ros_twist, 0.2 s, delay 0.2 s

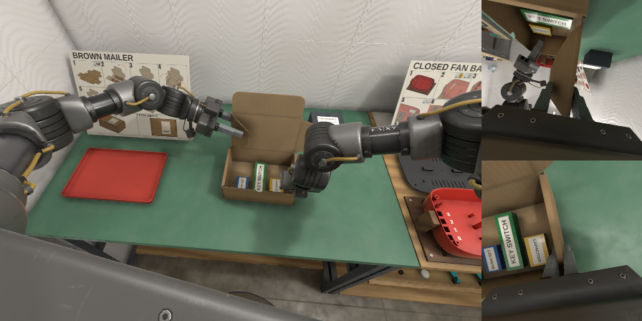R 514 -58 49, 34 4 -94, 14 -99 0, 9. L 594 139 185, 8 -93 -35, 100 7 3, 34. Base. Head 14 54. Camera 120 18 694, 57 14 -81, 24 -97 0

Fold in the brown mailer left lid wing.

right_twist: {linear: {x: 0.000, y: 0.000, z: 0.000}, angular: {x: 0.00, y: 0.00, z: 0.00}}
right_gripper: {position: 0.005}
left_twist: {linear: {x: 0.000, y: -0.001, z: 0.001}, angular: {x: -0.02, y: 0.01, z: 0.00}}
left_gripper: {position: 0.020}
cmd_vel: {linear: {x: 0.000, y: 0.000}, angular: {z: 0.00}}
head: {pan: 0.00, tilt: 0.00}
